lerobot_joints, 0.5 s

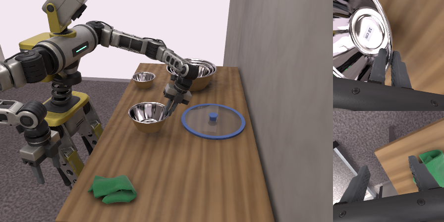R joints 92 113 -97 128 -94 87 -163, 232 -448 157, 0 0 -100, 4 100 0, 64. L joints 73 17 -77 64 -83 98 162, 462 57 116, -39 -18 -90, 82 38 -44, 10. Torso joints 437. Base. Camera 771 -956 767, -25 82 -52, 96 29 0
{"right_j1.pos": 91.9, "right_j2.pos": 113.4, "right_j3.pos": -96.8, "right_j4.pos": 128.4, "right_j5.pos": -93.8, "right_j6.pos": 86.7, "right_j7.pos": -162.7, "right_grip.pos": 58, "left_j1.pos": 73.3, "left_j2.pos": 16.5, "left_j3.pos": -77.4, "left_j4.pos": 64.0, "left_j5.pos": -83.2, "left_j6.pos": 98.0, "left_j7.pos": 162.3, "left_grip.pos": 9, "t1.pos": 436.8, "forward.pos": 0.0, "left.pos": 0.0, "turn_left.pos": 0.0}

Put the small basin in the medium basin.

{"right_j1.pos": 91.6, "right_j2.pos": 113.4, "right_j3.pos": -97.7, "right_j4.pos": 128.4, "right_j5.pos": -94.5, "right_j6.pos": 85.7, "right_j7.pos": -162.5, "right_grip.pos": 58, "left_j1.pos": 89.1, "left_j2.pos": 19.6, "left_j3.pos": -86.4, "left_j4.pos": 61.8, "left_j5.pos": -64.9, "left_j6.pos": 107.3, "left_j7.pos": 154.2, "left_grip.pos": 0, "t1.pos": 442.0, "forward.pos": 0.0, "left.pos": 0.0, "turn_left.pos": 0.0}
